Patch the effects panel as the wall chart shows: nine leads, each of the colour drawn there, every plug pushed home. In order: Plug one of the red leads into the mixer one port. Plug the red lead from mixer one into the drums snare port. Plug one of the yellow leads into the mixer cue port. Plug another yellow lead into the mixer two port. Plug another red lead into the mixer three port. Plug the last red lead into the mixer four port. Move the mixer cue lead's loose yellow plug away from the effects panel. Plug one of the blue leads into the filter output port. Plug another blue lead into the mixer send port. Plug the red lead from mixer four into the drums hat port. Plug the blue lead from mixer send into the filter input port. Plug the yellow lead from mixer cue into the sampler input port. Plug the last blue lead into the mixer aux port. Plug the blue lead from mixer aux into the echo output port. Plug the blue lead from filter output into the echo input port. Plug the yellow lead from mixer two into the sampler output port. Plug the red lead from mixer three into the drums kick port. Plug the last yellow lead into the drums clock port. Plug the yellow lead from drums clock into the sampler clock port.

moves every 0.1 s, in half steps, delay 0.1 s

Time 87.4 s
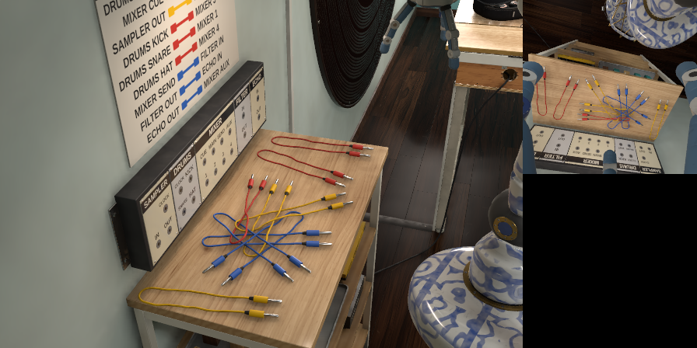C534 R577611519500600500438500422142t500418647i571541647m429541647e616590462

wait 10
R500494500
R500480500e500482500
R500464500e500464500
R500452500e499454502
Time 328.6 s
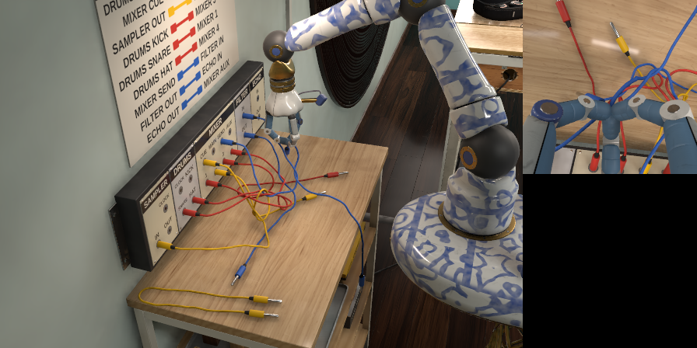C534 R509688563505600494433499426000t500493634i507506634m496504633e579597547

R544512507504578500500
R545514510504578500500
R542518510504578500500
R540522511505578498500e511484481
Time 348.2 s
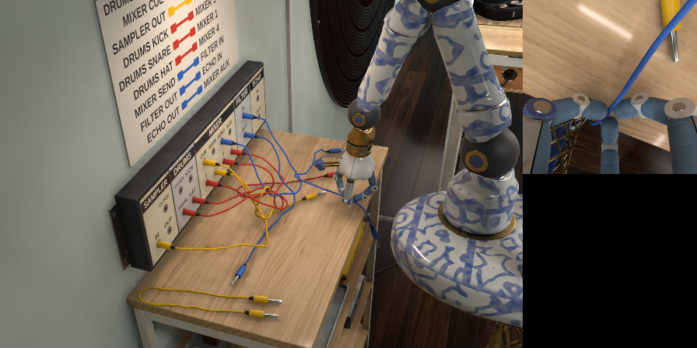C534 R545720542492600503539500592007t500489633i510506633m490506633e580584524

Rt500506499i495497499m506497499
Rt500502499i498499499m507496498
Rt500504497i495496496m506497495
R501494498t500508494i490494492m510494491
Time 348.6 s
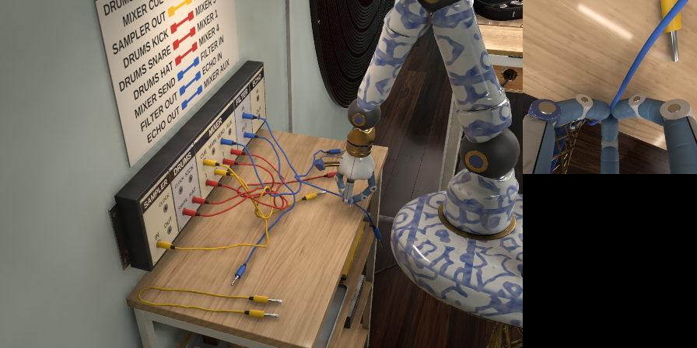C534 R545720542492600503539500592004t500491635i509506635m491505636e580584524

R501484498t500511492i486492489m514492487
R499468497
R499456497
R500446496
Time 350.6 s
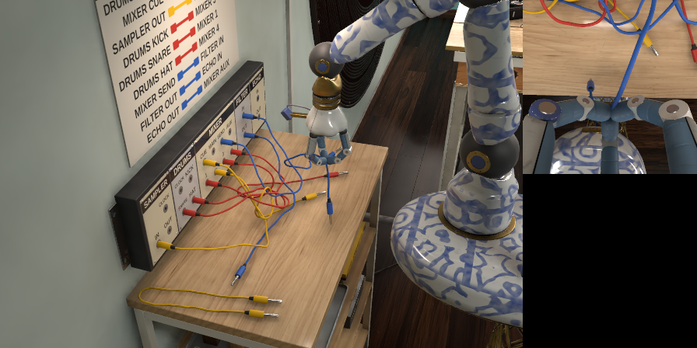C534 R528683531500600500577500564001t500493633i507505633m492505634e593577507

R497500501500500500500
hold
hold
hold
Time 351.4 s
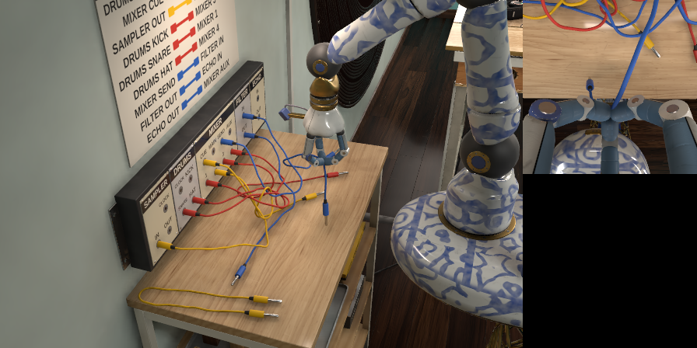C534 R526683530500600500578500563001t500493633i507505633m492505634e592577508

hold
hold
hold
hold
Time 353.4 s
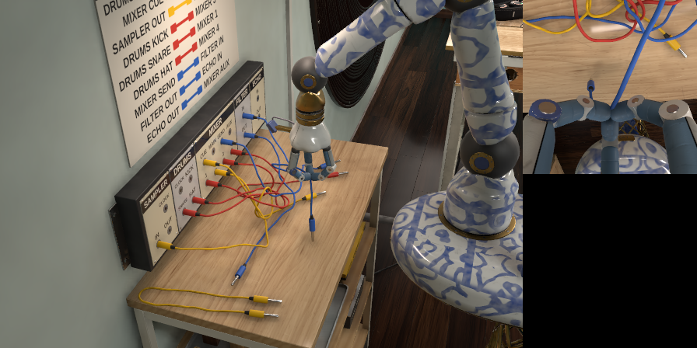C534 R518686518500600500585500553001t500493633i507505633m492505634e585579509

R487514474
R495514481
R499514490
R500512500
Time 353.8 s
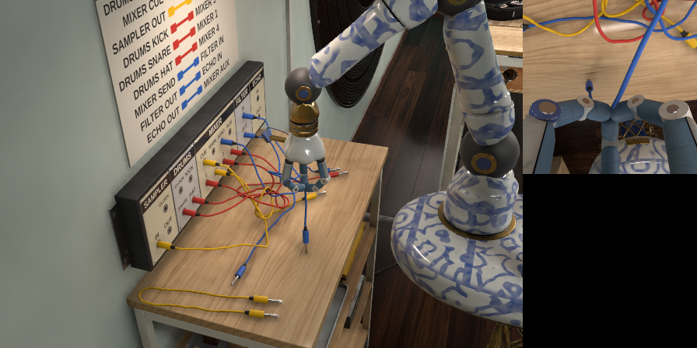C534 R515688512500600500586500551001t500493633i507505633m492505635e582580509

R500512512
R499514522
R498514529e491508520
R496516532
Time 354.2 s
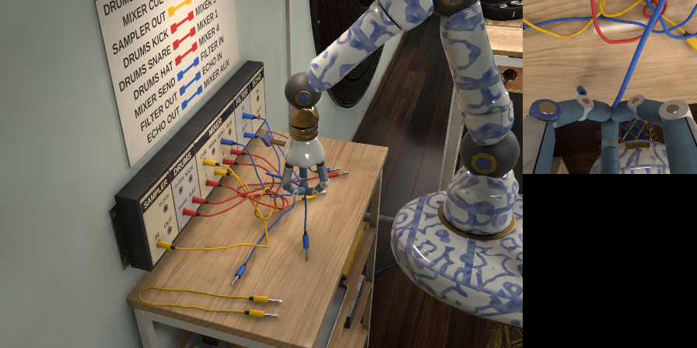C534 R515691514500600500586500551001t500493633i507505633m492505635e580581510

R498518531
R499520527
R498526520
R498530512
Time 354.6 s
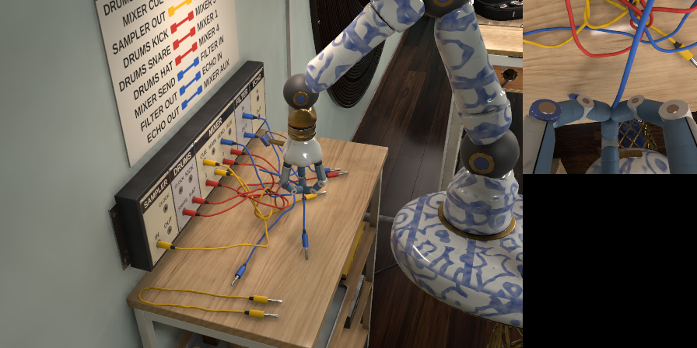C534 R514695520500600500586500551001t500493633i507505633m492505635e578582514

R501534503
R503538495
R501540489
R502542488
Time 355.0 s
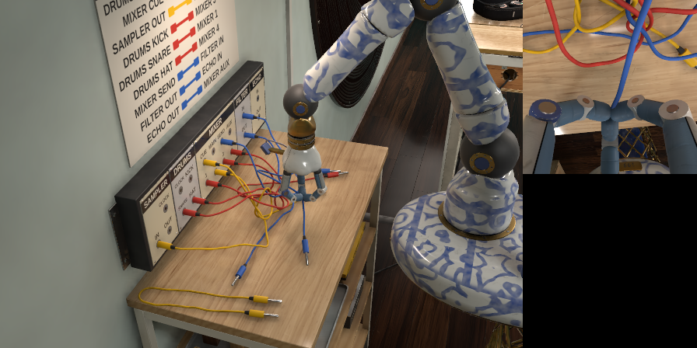C534 R514702522500600500586500551001t500493633i507505633m492505635e573585516

R502544488
R503544486
R502542488
R501540489
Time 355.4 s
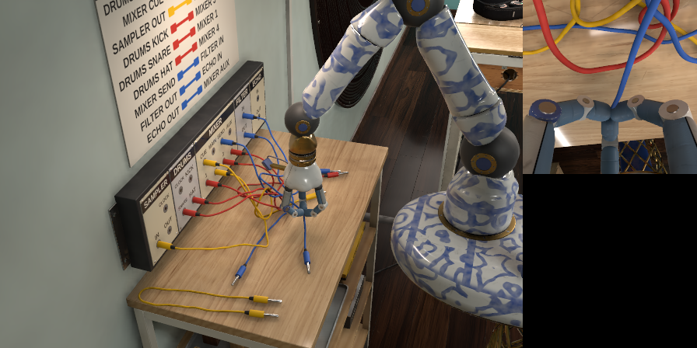C534 R514712519500600500586500551001t500493633i507505633m492505635e567588517

R503536490
R502530492
R501520494
R499512497
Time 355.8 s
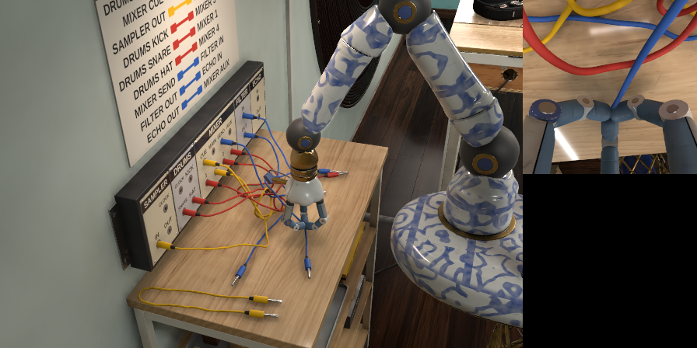C534 R515719517500600500586500551001t500493633i507505633m492505635e562591517

R500506500
hold
hold
hold
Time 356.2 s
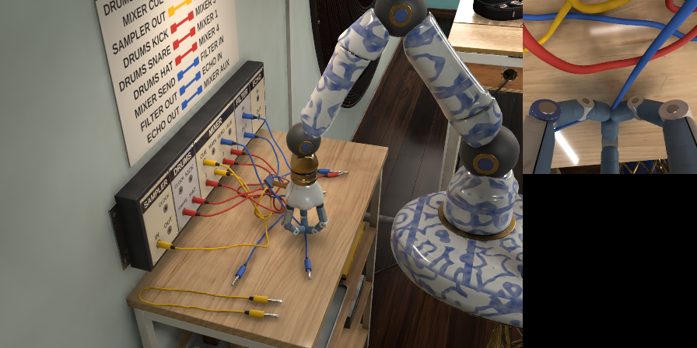C534 R514721517500600500586500551001t500493633i507505633m492505635e561592517

R502502501t500508494i490493492m512493489
R502506501t500499497i499498496m503498494
R502508501t500488499i510504499m492505497
R501506503t500484501i514507501m487508499
Rt500485501i515508502m487508501
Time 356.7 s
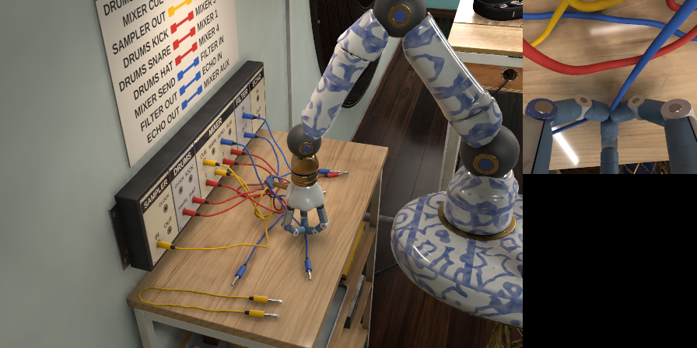C534 R515722517500600500586500551005t500489632i508505631m492505631e560592517

R502500504t500493500i508505501
R502498504i503502500
R502492504
R502484501t500501500e512494507
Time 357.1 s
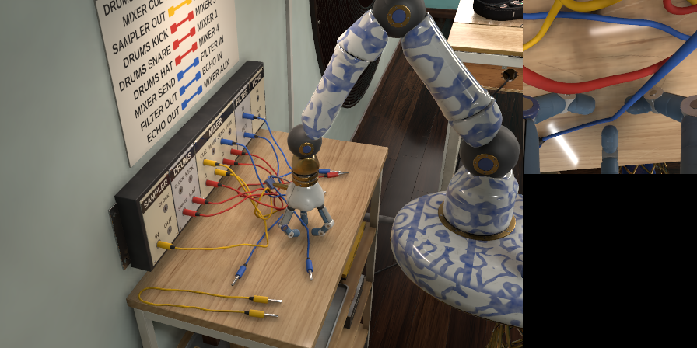C534 R515723517500600500586500551034t500475632i522512633m479512632e560592518

R501476498i499500500
R499458490
R497442477
R496436459500502500500
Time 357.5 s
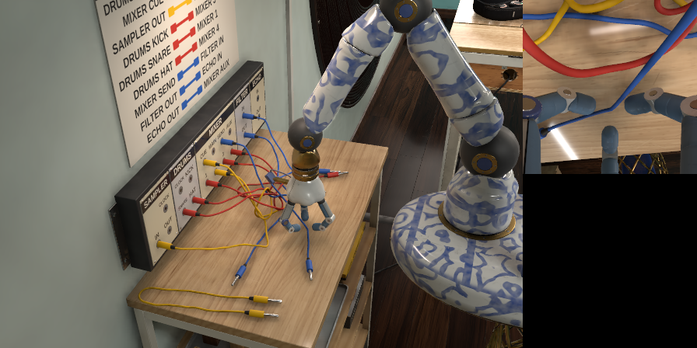C534 R515717517500600500586500551033t500476632i521512633m479512632e564590517

R496442442498506499500
R495454428498512499500
R493466423499518497500
R492478429501522498500
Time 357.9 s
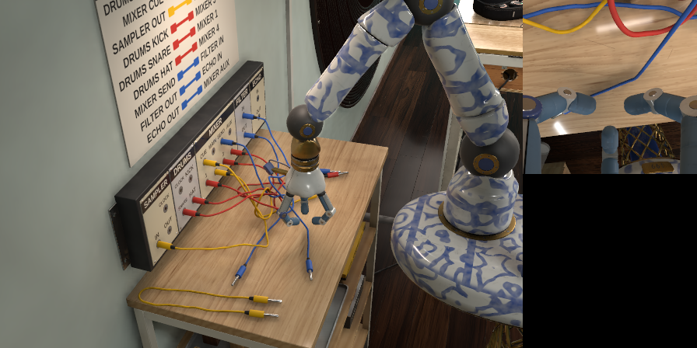C534 R514705506499600500588501547033t500476632i521512632m479512632e571584510

R492486440500522500500
R497492457500518500500e501498470
R499496474498512499500e500498472
R498498487
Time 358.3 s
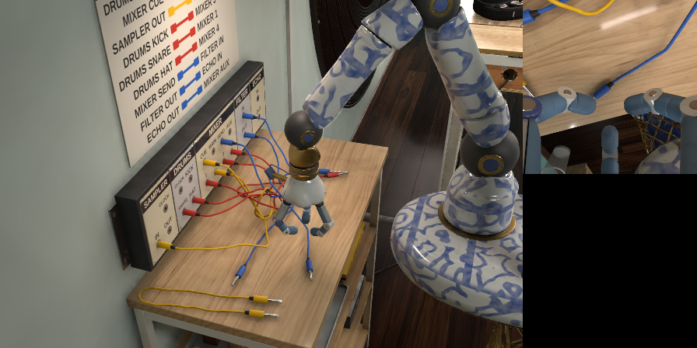C534 R513702493500600501594500534033t500476632i521512632m479512632e572584504

hold
hold
hold
R502512504500504500500t500502500i498498500m502499500
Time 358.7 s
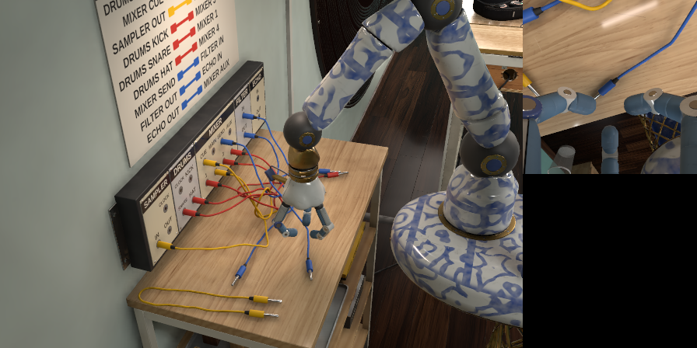C534 R513702491500600500595500532033t500476632i521512632m479512632e572584502

R505526507500512500500t500504500i496497500m504498500e488504484
R509546512500522500500t500504500m504498500e479510468
R510558515502528501500t500504500i496498500m504498500e470516460
R511566518502530501500t500499500i499500500m500499500e461522467
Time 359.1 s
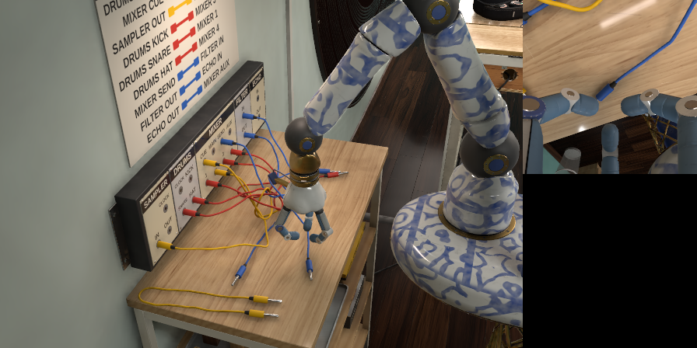C534 R514707493500600499597500524026t500479632i518510633m482511632e569585499

R510566515502526501500t500503498i494497497m505497497e459526475
R508560509502516501500t500501500i499499500m502499500e461526480
R506548506t500502499i497498498m503498498e468522484
R502532504500502500500t500505498i493495496m508496496e477516487
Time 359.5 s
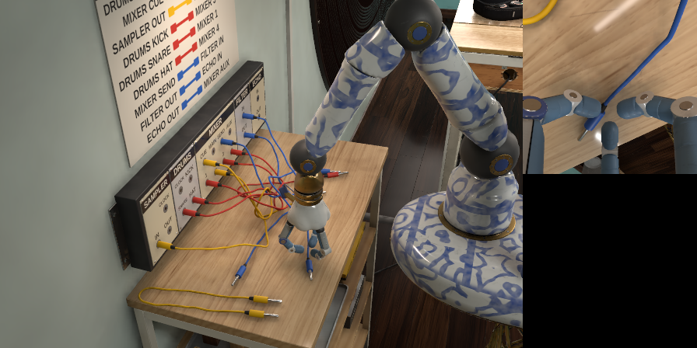C534 R516721495500600500600500506018t500482631i514508631m485509631e561590493

R501518503t500500501i499500500m501500500e487510490
R500508500t500499502i503502503m497501503
Ri505503503
hold
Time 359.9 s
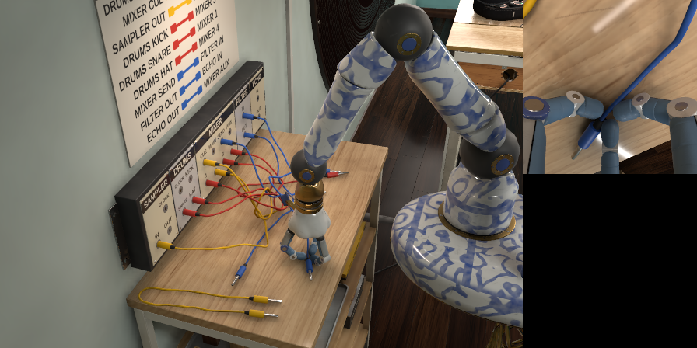C534 R516725496500600500600500505014t500483632i512507631m487508631e557593491

Ri502501501m499501501
Rt500502501i498499501m502499501
R500502500t500505501i496498501m504498501
hold
Rt500504500i496497500m504498500e499502490
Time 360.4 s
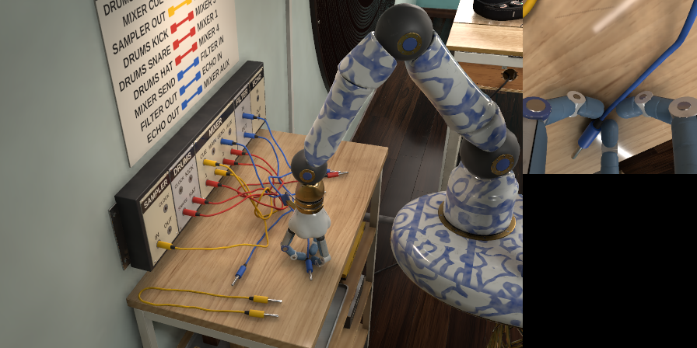C534 R516725496500600500600500505014t500485633i513508633m487507633e557593491

Rt500505500i496497500m505497500
Ri495497500
R502504501500500500500t500500499m505497500e499502490
R502504501i499499499m505496499e498502487
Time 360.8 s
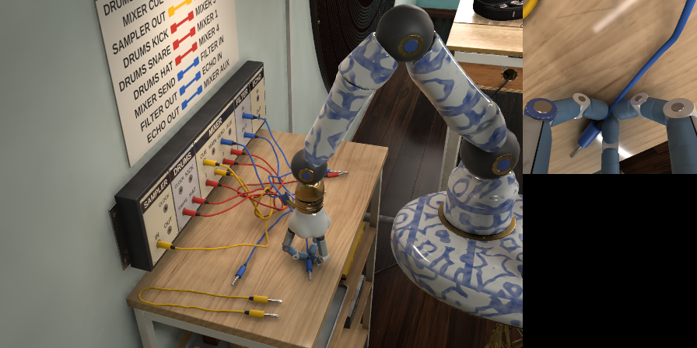C534 R516725496500600500600500505006t500489633i510506633m491506633e557593490

R500502500t500500499m505496499e498502487
R500496500m505497499e503500490
R500488500t500501500m505497500e510496490
R500474500m505496499e520488486
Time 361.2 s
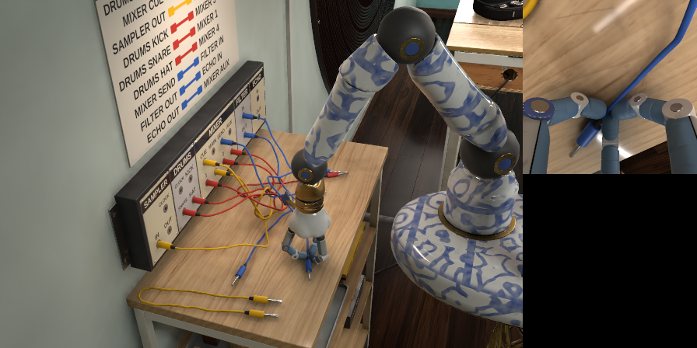C534 R516725496500600500600500505004t500487633i509506633m495504634e558593487

R500464500t500504498i497498498m503497497e527482485
R500464500t500506496i495497496m505496494e526484487
R500472500i495497497e520490489
Rt500505497
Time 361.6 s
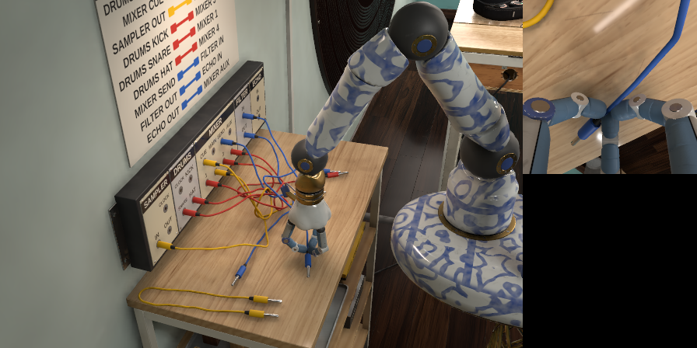C534 R516718496500600500600500505002t500488633i508505632m496503634e563590485

R500496500
hold
hold
hold
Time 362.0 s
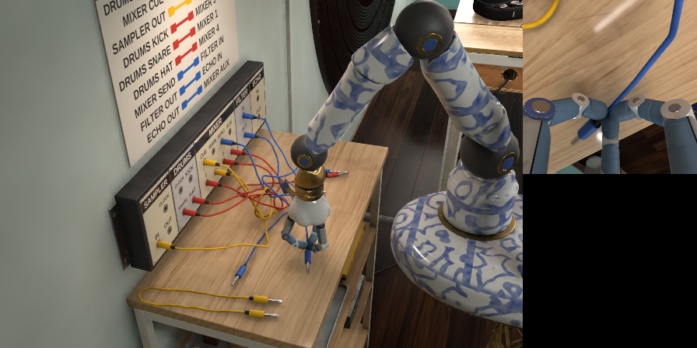C534 R516717496500600500600500506001t500488633i507505632m496503633e564589484

hold
hold
hold
hold
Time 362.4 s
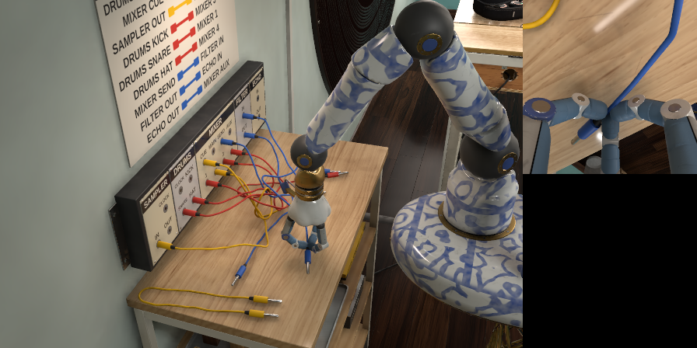C534 R516717496500600500600500506001t500488633i507505632m496503633e564589484

hold
hold
hold
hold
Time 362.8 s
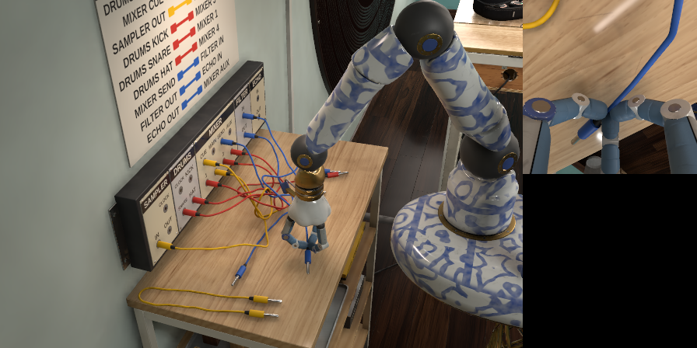C534 R516717496500600500600500506001t500488633i507505632m496503633e564589484

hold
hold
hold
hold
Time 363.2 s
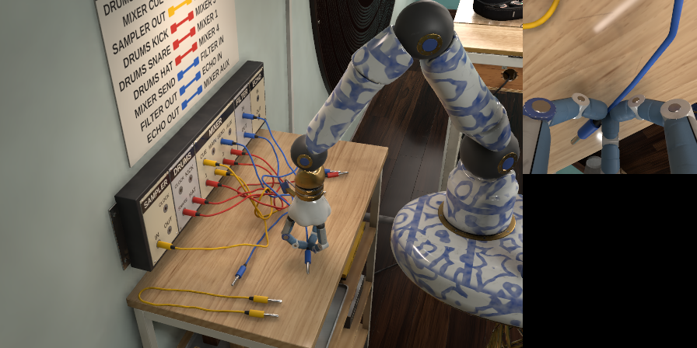C534 R516717496500600500600500506001t500488633i507505632m496503633e564589484

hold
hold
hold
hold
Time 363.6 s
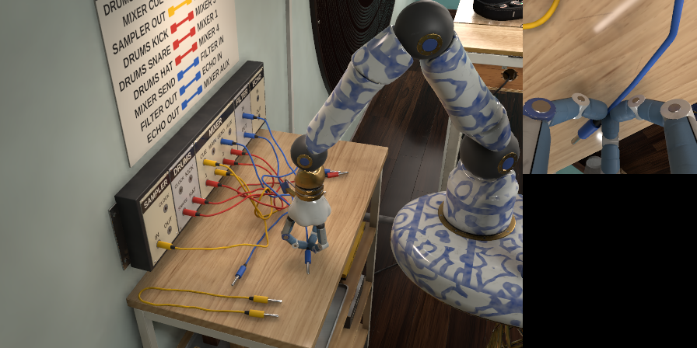C534 R516717496500600500600500506001t500488633i507505632m496503633e564589484

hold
R501492503
R502482504
R506468506500492500500
R508458509500482500500
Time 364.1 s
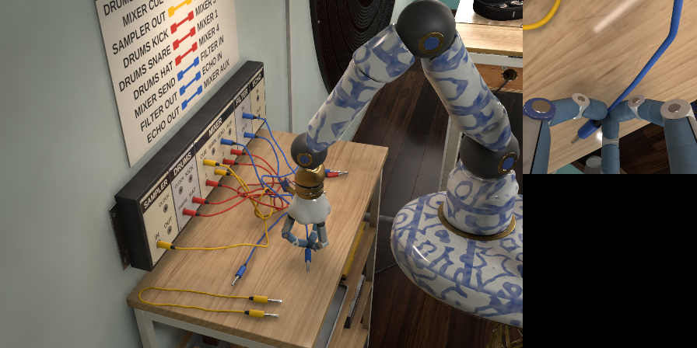C534 R516715496500600500600500506001t500488633i507505632m496503633e565588484

R513450517498466499500
R517448523498448499500
R518448529497432498500m505496496
R517450530497424498500t500505497i495497497m506496495
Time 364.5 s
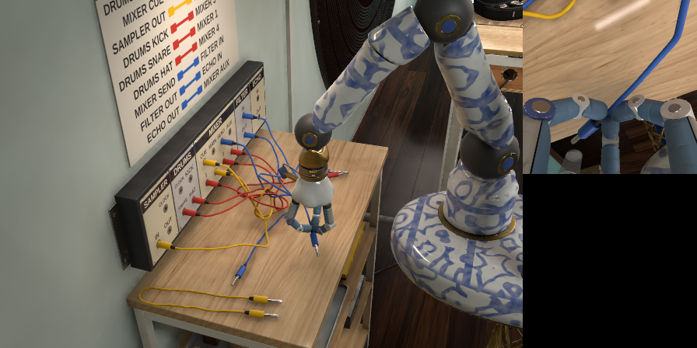C534 R519705499500600499596500529001t500488633i507505632m496503633e574583489

R519454536497420498500i494496496m507495494
R518458540497418498500t500506496i493496495m508495493
R519460543498416496500t500507496i493495494m509494492
R518462545498416495500i492495494m510494492
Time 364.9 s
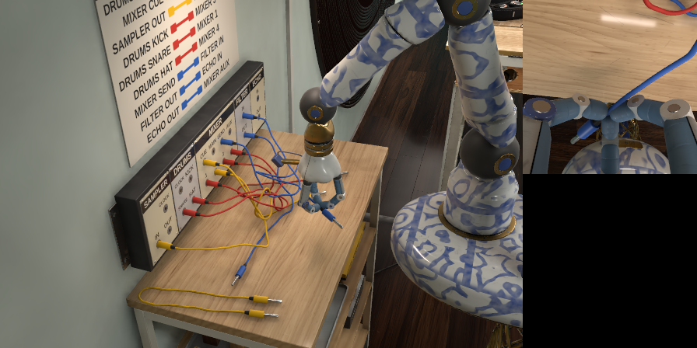C534 R523696507502600497565501576000t500489632i507505632m496503633e582580496

R517464547498418495500t500507496
R516466548498418495500
R513468551500418496500
R513470551500418496500
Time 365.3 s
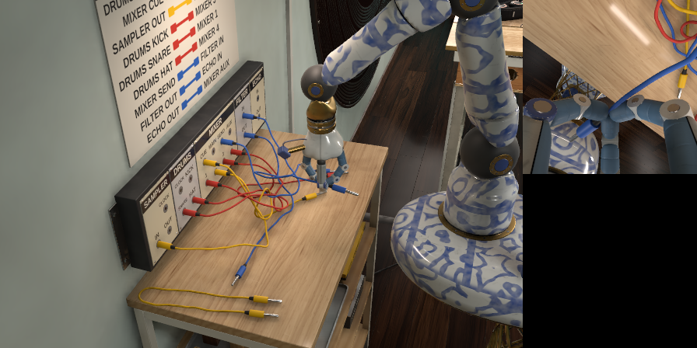C534 R527688517506600498511501599000t500490632i507504632m496503633e587578500

R510470552500418496500
R507470552500418496500
R506472554502416497500
R503472555504416498500
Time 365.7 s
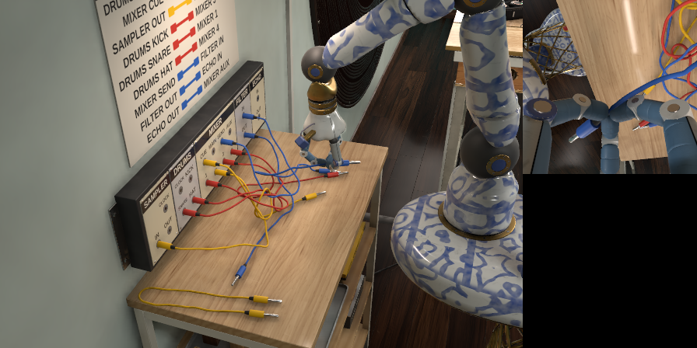C534 R529681528508600502454502589000t500490632i507504632m496503633e589578502

R503474555504418498500
R499474555505418496500
R493476556505418496500
R489476556504418498500
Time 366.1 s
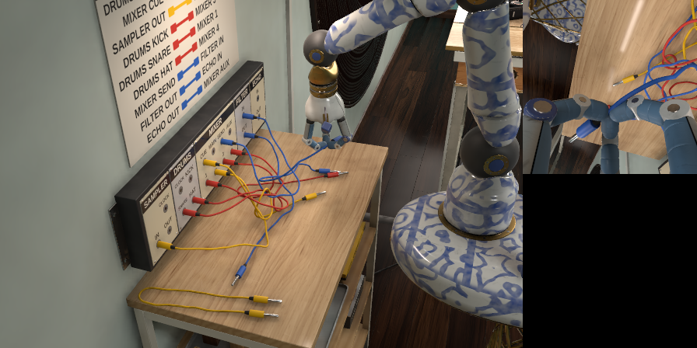C534 R529676539506599509412501548000t500490632i507504632m496503633e591577503

R484478556504416500500
R481478554504416500500
R475482552504418500500
R467486550504418500500
